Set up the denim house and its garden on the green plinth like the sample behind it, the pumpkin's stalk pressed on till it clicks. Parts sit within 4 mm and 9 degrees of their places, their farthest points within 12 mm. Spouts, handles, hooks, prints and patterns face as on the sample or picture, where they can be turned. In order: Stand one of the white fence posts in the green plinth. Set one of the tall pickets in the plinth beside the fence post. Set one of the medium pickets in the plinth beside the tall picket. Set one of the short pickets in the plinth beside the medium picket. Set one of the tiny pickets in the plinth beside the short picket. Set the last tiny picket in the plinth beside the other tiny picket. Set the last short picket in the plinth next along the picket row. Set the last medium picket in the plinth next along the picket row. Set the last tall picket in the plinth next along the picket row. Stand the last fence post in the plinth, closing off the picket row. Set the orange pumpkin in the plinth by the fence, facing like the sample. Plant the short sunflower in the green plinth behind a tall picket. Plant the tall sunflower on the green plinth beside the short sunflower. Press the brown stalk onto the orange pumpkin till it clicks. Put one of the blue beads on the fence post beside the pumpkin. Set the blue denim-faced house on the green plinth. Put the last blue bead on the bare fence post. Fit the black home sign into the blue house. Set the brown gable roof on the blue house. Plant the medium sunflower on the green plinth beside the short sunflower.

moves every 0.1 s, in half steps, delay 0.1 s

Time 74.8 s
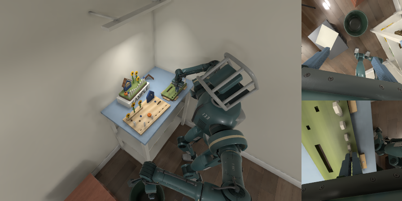C548 R555751503500600499579499439005e629684506 L494707292500600500493501600110e564641267

hold
hold
R500500500
R500496500
R500492500
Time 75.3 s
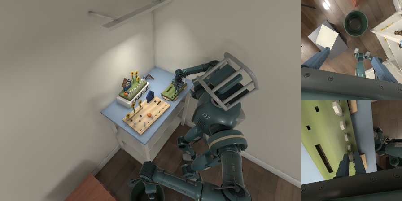C548 R555751503500600500579500439015e629684506 L494707292500600499493501600110e564641267

R501482498498500499500
R501464498
R497456495
R488462486e489502507
R474474469500500500505e469508518
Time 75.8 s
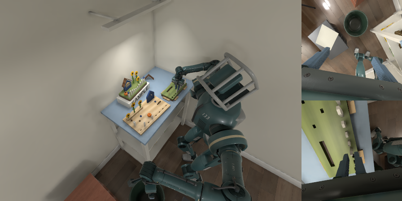C548 R554743502500600499579500439015e629683506 L494707292500600500493501600110e564641267

R456484447
R442492430500502500500
R436498422
R436500422500502500500
R436498422500502500500
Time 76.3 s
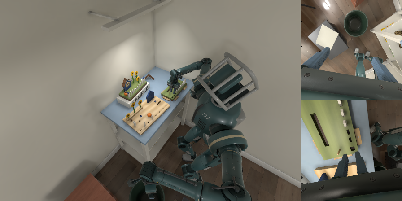C548 R539740484500600500578500438020e606682517 L494707292500600499493501600110e564641267

R437498420500502500500
R434500421500504500500
R434500421
R434498421
R435498419499502502500
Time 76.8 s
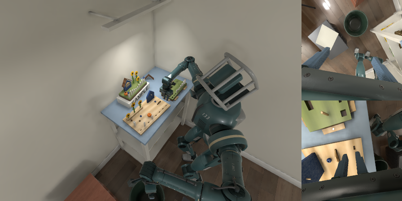C548 R521740462501600500577500436020e571680518 L494707292500600499493501600110e564641267

R437498420e383488466 Le500500500
R436498422500502500500e390484457
R434498423
R438500424497502501500
R443500428497502501500
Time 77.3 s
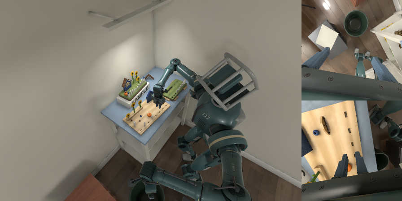C548 R504740441500600500575500434020e541677506 L494707292500600499493501600110e564641267

R450500438499502502500
R457504449
R468512461500502500500
R480516477
R491516489
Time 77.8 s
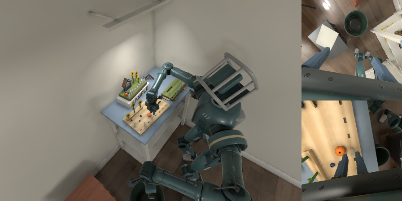C548 R494742428501600500574500433020e528678495 L494707292500600499493501600110e564641267

hold
hold
R500500500
hold
R500504500
R500516500
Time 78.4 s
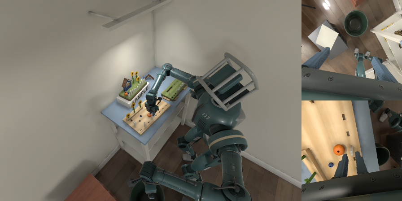C548 R494744428500600500574500433020e528678494 L494707292500600499493501600110e564641267

R498526499
R498532499
R500530500
R502522501
R500512500
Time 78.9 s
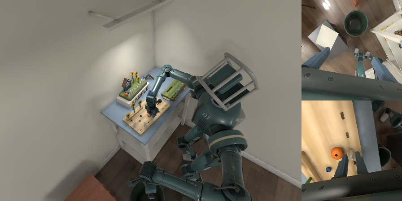C548 R494751428500600500574500433020e527681494 L494707292500600499493501600110e564641267

R498506499
hold
hold
R502500501498500499480
hold
